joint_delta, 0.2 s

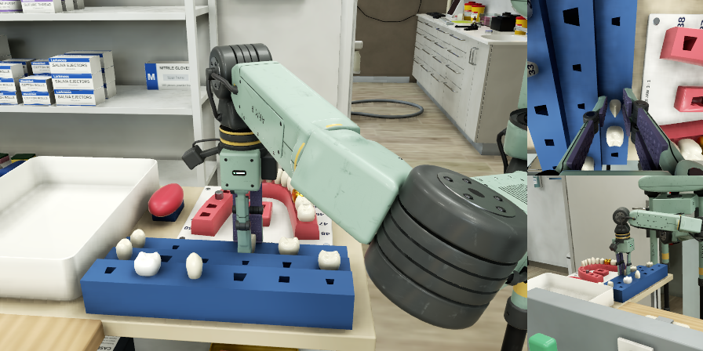R joints -43 102 72 117 71 100 -62, 614 -121 44, 0 0 -100, -26 -97 0, 24. Torso joints 619. Base. Camera 684 502 402, -14 -91 -38, -99 16 -1

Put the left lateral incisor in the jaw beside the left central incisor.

R500499502502502498500500 B500500500
